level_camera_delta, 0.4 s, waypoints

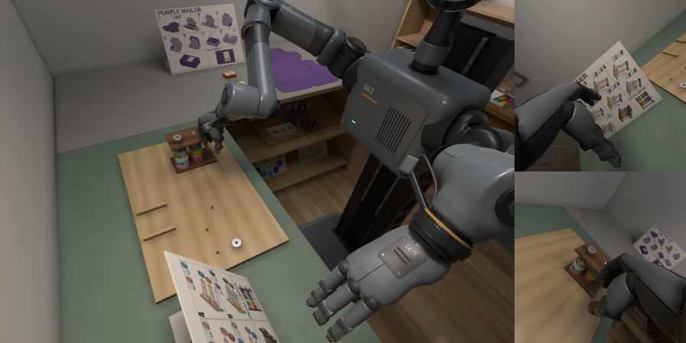R -107 513 616, 0 100 1, -66 -1 75, 38, tips 17 20 124, 26 74 124, 6 74 125, -13 41 66. L 158 391 151, 0 100 0, 90 0 44, 96, tips 17 13 122, 29 -106 123, 6 -107 125, -18 -107 121. Base. Camera 660, 4 71 70, 100 -5 0

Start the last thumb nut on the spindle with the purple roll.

R530535413500437500500t500500500i500500500m500500500r500500500 L500500500 B500500500
